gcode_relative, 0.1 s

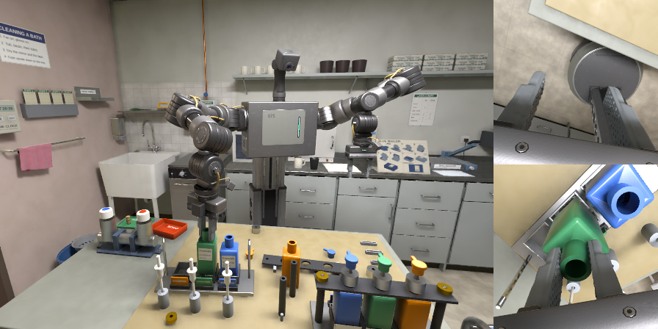R 604 -396 178, -5 -3 -100, 70 71 -5, 26. L 399 237 261, 0 0 -100, -18 -98 0, 60. Base. Camera 1252 -407 553, -95 19 -25, 20 98 0

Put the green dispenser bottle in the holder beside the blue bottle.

T1 G91 G1 X-2.3 Y-1.5 Z-0.7 A0.2 B-0.8 C0.0 S18.4
